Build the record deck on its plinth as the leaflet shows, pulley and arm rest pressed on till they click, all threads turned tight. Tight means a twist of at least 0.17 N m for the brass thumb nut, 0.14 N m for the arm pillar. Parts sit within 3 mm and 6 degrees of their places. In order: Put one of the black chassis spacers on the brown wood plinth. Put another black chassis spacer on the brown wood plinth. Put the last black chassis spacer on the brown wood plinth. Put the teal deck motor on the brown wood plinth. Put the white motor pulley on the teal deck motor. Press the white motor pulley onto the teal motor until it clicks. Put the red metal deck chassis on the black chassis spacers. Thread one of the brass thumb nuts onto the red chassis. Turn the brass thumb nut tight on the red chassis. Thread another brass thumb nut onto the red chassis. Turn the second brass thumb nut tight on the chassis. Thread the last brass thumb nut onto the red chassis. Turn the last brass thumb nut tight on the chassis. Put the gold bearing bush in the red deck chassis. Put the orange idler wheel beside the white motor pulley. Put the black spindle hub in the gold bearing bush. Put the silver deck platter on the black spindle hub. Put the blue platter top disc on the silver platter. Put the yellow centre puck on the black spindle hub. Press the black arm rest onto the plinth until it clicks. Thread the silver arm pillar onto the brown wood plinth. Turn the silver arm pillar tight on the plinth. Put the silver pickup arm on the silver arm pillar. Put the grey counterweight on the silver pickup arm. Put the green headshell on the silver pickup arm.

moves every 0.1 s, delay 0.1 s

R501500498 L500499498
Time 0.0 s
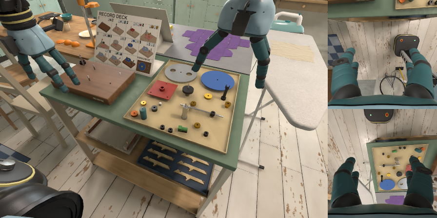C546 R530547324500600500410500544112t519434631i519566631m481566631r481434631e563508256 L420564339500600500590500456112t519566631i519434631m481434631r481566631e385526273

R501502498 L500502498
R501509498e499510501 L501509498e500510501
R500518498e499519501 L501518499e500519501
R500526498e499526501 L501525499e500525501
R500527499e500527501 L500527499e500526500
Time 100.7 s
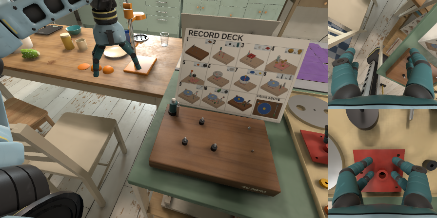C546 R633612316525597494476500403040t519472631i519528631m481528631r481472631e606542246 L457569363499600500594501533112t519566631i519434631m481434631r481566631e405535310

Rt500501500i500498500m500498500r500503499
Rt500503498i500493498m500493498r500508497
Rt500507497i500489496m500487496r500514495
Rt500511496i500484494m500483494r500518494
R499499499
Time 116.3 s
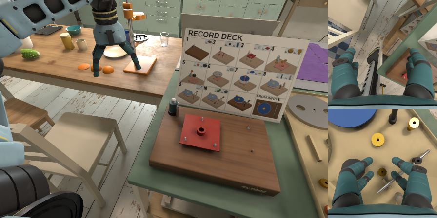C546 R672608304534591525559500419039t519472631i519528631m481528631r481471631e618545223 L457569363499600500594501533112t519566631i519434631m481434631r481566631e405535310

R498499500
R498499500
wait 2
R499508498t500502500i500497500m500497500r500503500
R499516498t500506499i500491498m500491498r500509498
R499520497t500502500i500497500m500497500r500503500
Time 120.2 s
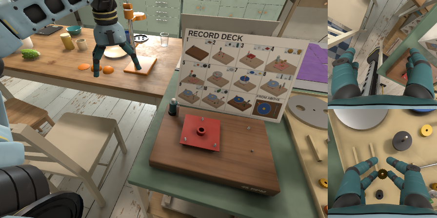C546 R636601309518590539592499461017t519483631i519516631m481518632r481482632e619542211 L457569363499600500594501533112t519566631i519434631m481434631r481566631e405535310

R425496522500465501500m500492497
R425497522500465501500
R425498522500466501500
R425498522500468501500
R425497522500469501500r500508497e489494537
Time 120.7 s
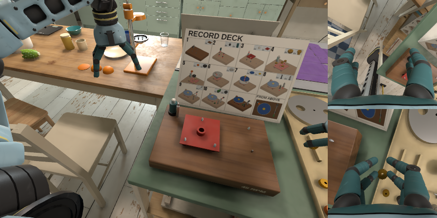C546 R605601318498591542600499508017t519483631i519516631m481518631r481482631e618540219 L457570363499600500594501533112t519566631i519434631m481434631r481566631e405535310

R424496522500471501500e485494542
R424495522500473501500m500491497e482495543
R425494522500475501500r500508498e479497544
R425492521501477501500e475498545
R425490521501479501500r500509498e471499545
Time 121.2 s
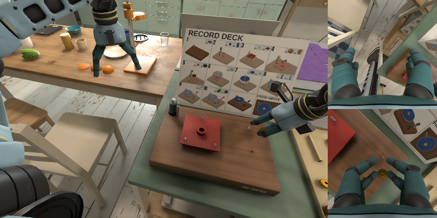C546 R568599328479591535585499553017t519483631i519516631m481518631r481482631e611537237 L457569363499600500594501533112t519566631i519434631m481434631r481566631e406535310

R425489521501481501500e466499545
R429490520500485501500e463499542
R435492518500489501500m500490497
R449497514501494501500
R462501510r500510497
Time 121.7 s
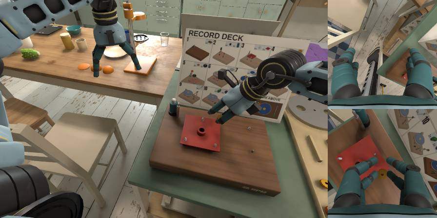C546 R539595336471591529570500571017t519483631i519516631m481518631r481482632e596536256 L457569363499600500594501533112t519566631i519434631m481434631r481566631e406535310

R479502505
Rm500490497
Rr500510496
hold
Rm500489497
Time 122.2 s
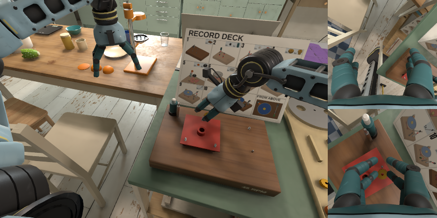C546 R529595339470591529569500573017t519483631i519516631m481518631r481483631e590536261 L457569363499600500594501533112t519566631i519434631m481434631r481566631e406535310

Rr500510496
hold
R501499498
hold
Rm500488496r500511497
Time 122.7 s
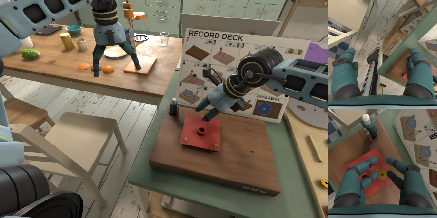C546 R529595339469591529569500573017t519483631i519516631m481518632r481483631e590536261 L457569363499600500594501533112t519566631i519434631m481434631r481566631e406535310

R501499498
hold
Rr500511496
Rm500488495
R497501501
R492504505
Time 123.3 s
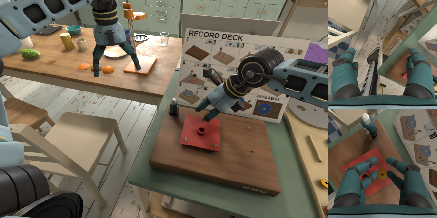C546 R529595339469591529569500573017t519483631i519516631m481517632r481483631e590536261 L457569363499600500594501533112t519566631i519434631m481434631r481566631e406535310

R491507507m500488495r500512496
R494509504
R498509501
R500509499
R500507498
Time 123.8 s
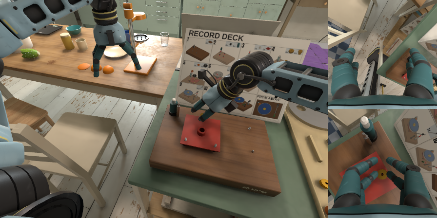C546 R526599341470591529569500573017t519483631i519516631m481517631r481482631e587538263 L457569363499600500594501533112t519566631i519434631m481434631r481566631e406535310

R500504498r500513495
Rm500487496
hold
hold
R501501501492512494500
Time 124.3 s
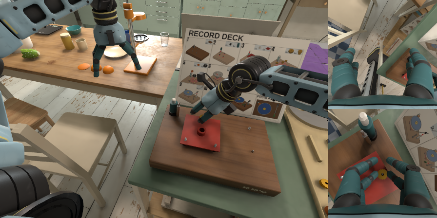C546 R526601342469591529569500573017t519483631i519516631m481517631r481483631e587539263 L457569363499600500594501533112t519566631i519434631m481434631r481566631e406535310

R501502504486525489500
R502501505487540491500m500487495
R504500503493550495500m500487495r500514495e470481507
R507499501498555498500
R508499500501557499500
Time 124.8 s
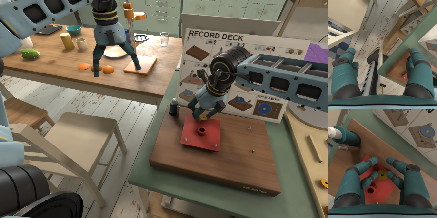C546 R527601343490597524593500537017t519483631i519516631m481517631r481483631e576534267 L457570363499600500594501533112t519566631i519434631m481434631r481566631e406535310

R507499498501557500500
R507499497501557500500
R507499496501557500500m500486495
R506499495500557500500
R505499494500557499500e474509508
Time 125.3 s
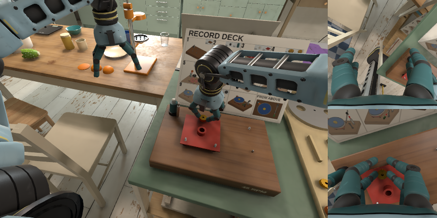C546 R531601343514597521582500443017t519483631i519516631m481517631r481483631e566529269 L457569363499600500594501533112t519566631i519434631m481434631r481566631e406535310

R504499493500557499500e479517509
R503499493500557499500m500486494r500514495e481522508
R502500492501556500500m500485494
R501500493501549500500e483521507
R500500493500539500500e486518505
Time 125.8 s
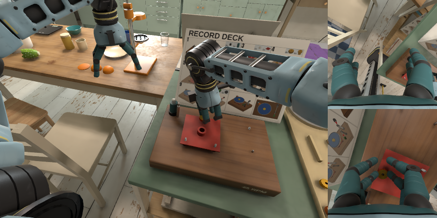C546 R533601340526597504515500401017t519483631i519516631m481518632r481484631e557535272 L457570363499600500594501533112t519566631i519434631m481434631r481566631e406535310

R500500495500524500500r500513496
R500500497500511500500m500484494
hold
Rm500483493
hold
hold
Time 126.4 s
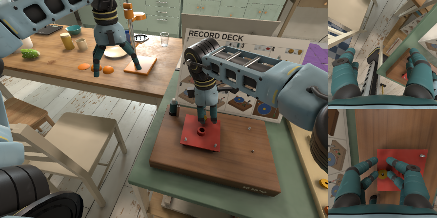C546 R533602338526596495479500402017t519483631i519516631m481518631r481484631e553539273 L457569363499600500594501533112t519566631i519434631m481434631r481566631e406535310

hold
Rt500493500i500508500m500491494r500505496
Rm500492495r500504497
Rm500493495r500502497
Rm500494496r500502498
Ri500501500m500494497r500500498
Rm500495498r500499499
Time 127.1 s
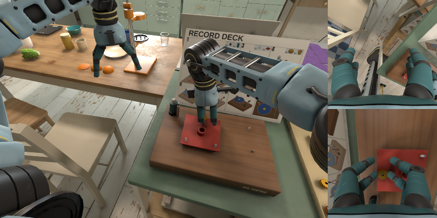C546 R533602338526596495479500402031t519476631i519524631m481518629r481482629e553539273 L457569363499600500594501533112t519566631i519434631m481434631r481566631e406535310

R501498500500493501500m500496499r500499500
R501496501500479501500m500497500r500498501
R501495503500461501500m500498500r500496502
R500494505500446501500m500499500r500496502
R499494506500437501500r500496501
